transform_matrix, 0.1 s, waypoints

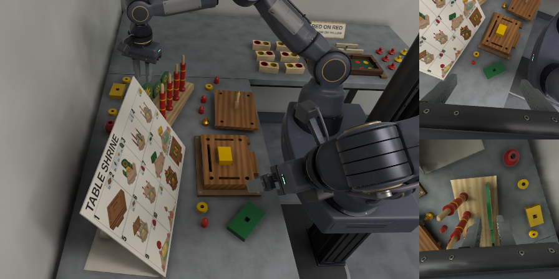R 630 -245 967, -1 0 -100, 93 -37 -1, 26. L 333 274 1125, 17 -50 -85, -95 -31 0, 110. Base. Camera 532 621 1587, -11 -69 -72, -99 6 10
right matrix: 0.372 0.928 -0.006 0.630 0.928 -0.372 0.000 -0.245 -0.002 -0.005 -1.000 0.967; gripper: 0.026
left matrix: 0.265 -0.950 0.165 0.333 -0.810 -0.312 -0.496 0.274 0.523 -0.002 -0.852 1.125; gripper: 0.110
base: 0.000 0.000 0.000

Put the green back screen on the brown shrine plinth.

right matrix: 0.364 0.931 -0.004 0.630 0.931 -0.364 0.000 -0.243 -0.002 -0.004 -1.000 0.947
left matrix: 0.272 -0.948 0.164 0.333 -0.810 -0.318 -0.493 0.274 0.519 0.001 -0.855 1.125
